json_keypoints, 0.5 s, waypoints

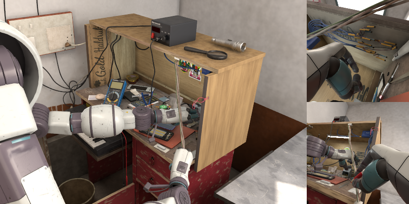R 650 -194 826, 61 61 -50, 57 11 82, 0, tips 22 43 153, 25 70 155, 9 56 79. L 865 -72 857, 88 -8 -46, -28 70 -66, 0, tips 24 -45 134, 27 -71 135, 9 -55 93. Base. Camera -74 -853 1592, 58 66 -47, 76 -65 3
{"right": {"points": [576.7, -267.5, 886.7, 644.3, -195.2, 818.1, 655.6, -193.1, 834.5], "thumb": [22.1, 43.2, 153.0], "index": [24.6, 70.1, 154.7], "middle": [8.8, 55.7, 78.7]}, "left": {"points": [758.6, -62.9, 912.8, 861.9, -64.9, 850.9, 867.6, -78.9, 864.1], "thumb": [23.7, -45.2, 133.5], "index": [27.0, -71.4, 135.0], "middle": [8.8, -54.7, 93.1]}, "base": [0.0, 0.0, 0.000]}

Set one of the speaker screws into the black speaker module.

{"right": {"points": [576.9, -265.9, 887.3, 644.5, -193.8, 818.6, 655.8, -191.6, 835.0], "thumb": [23.5, 52.9, 150.1], "index": [26.3, 61.1, 152.1]}, "left": {"points": [709.9, -38.1, 926.4, 767.6, -31.1, 820.9, 781.6, -42.3, 829.8], "thumb": [23.7, -45.2, 133.6], "index": [26.7, -71.1, 134.9], "middle": [8.8, -54.8, 93.1]}, "base": [-0.1, 0.1, 0.000]}
